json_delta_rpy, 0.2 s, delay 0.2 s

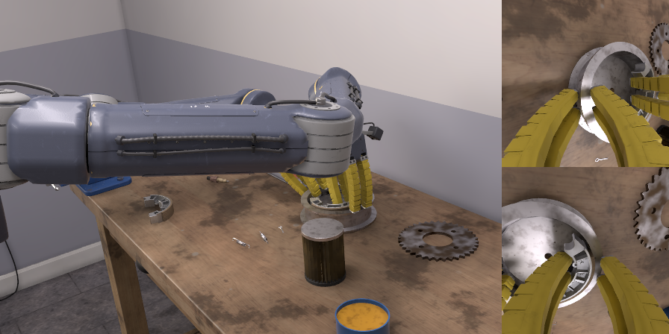R 668 -414 48, -7 -16 -99, -42 -89 17, 36. L 715 -301 36, 14 -55 -82, -35 -80 48, 14. Camera -331 -960 616, 72 58 -38, 59 -80 -10

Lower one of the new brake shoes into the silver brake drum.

{"right": {"position": {"x": -1.9, "y": -3.9, "z": -1.5}, "grip": 0.44}, "left": {"position": {"x": -0.2, "y": -0.6, "z": 0.0}, "grip": 0.00}}
